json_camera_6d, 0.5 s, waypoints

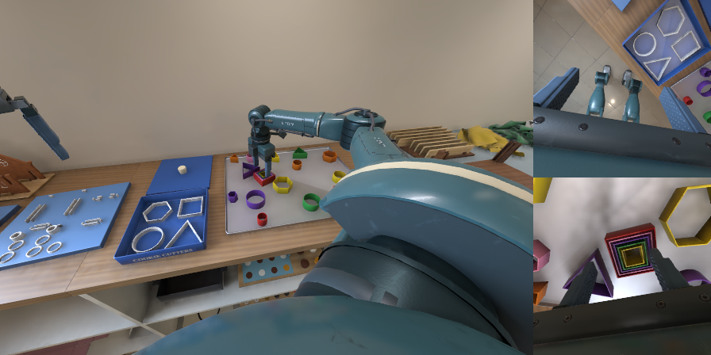R -19 -37 707, 1 77 64, 58 52 -63, 72. L -385 -15 262, 0 77 64, 70 -46 55, 110. Base. Head -46 40. Camera 480, 0 -77 -64
{"right": {"position": [-0.019, -0.037, 0.707], "rotation": [0.816, -0.375, 0.439, 0.577, 0.523, -0.627], "gripper": 0.072}, "left": {"position": [-0.385, -0.015, 0.262], "rotation": [-0.717, -0.449, 0.533, 0.697, -0.462, 0.548], "gripper": 0.110}, "base": [0.000, 0.000, 0.000], "head": [-0.799, 0.700]}

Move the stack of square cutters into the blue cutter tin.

{"right": {"position": [-0.022, -0.038, 0.709], "rotation": [0.811, -0.381, 0.444, 0.585, 0.521, -0.621], "gripper": 0.032}, "left": {"position": [-0.385, -0.015, 0.262], "rotation": [-0.717, -0.449, 0.533, 0.697, -0.462, 0.548], "gripper": 0.110}, "base": [0.000, 0.000, 0.001], "head": [-0.791, 0.700]}
